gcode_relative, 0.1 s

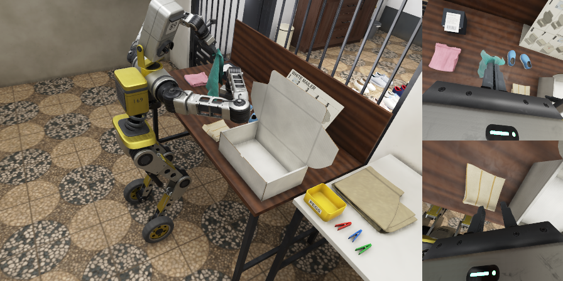R 372 -205 945, 0 0 -100, 55 -83 0, 35. L 454 100 1128, 61 -1 -79, -2 -100 0, 2. Base. Camera -437 -1236 1824, 44 63 -64, 86 -51 8

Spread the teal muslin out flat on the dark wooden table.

T2 G91 G1 X-5.9 Y1.5 Z10.7 A0.1 B-1.4 C0.2 S0.5
